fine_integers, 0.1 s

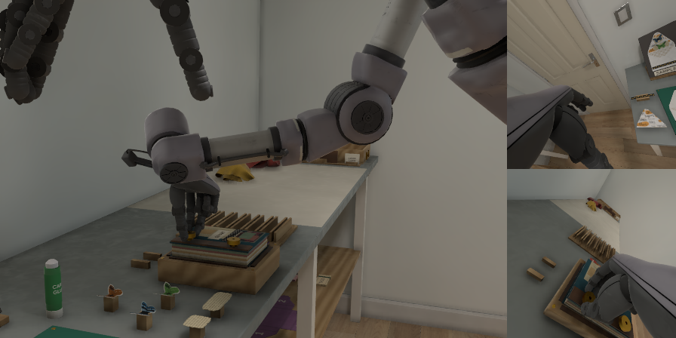R 422 -419 97, 1 0 -100, -53 -85 0, 16, tips 15 30 125, 22 62 125, 5 62 125, -12 43 56, -28 40 51. L 527 209 394, 0 0 -100, -100 -1 0, 96, tips 15 12 123, 26 -105 124, 5 -106 125, -16 -106 122, -40 -102 103. Base. Camera 515 620 407, -20 -96 -18, -98 20 1
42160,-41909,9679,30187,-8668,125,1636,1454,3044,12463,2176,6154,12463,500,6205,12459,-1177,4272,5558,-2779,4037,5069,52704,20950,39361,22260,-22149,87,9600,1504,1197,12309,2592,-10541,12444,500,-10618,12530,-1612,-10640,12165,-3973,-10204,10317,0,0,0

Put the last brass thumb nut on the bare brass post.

42042,-41856,9565,29106,-11687,-17,155,1522,4552,12041,2177,5687,12328,500,5171,12003,-1155,4203,5619,-2738,3963,5136,52666,20982,39344,22248,-22141,75,9600,1500,1194,12310,2592,-10540,12445,500,-10616,12531,-1612,-10641,12165,-3972,-10203,10318,-7,-12,1
